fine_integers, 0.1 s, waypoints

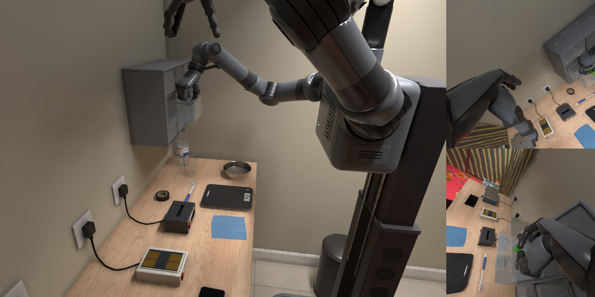R 605 -214 1218, 0 1 -100, 47 88 1, 0, tips 17 35 108, 24 53 109, 6 44 65, -13 41 58. L 514 63 1487, 0 0 -100, -100 0 0, 96, tips 17 13 122, 29 -106 123, 6 -107 125, -18 -107 121. Camera 336 803 1491, 12 -91 -40, -99 -14 2
60539,-21379,121813,-7636,-30459,-94,0,1737,3487,10776,2447,5302,10899,560,4415,6542,-1338,4134,5841,51388,6252,148738,22205,-22212,7,9600,1689,1264,12196,2906,-10596,12350,560,-10688,12460,-1799,-10702,12099

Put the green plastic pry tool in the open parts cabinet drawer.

60982,-21421,119794,-7929,-29870,-73,65,1820,3728,10605,2449,4985,10676,560,4417,6534,-1328,4143,5842,51411,6204,148730,22205,-22212,10,9600,1689,1264,12196,2906,-10596,12350,560,-10688,12460,-1799,-10702,12099
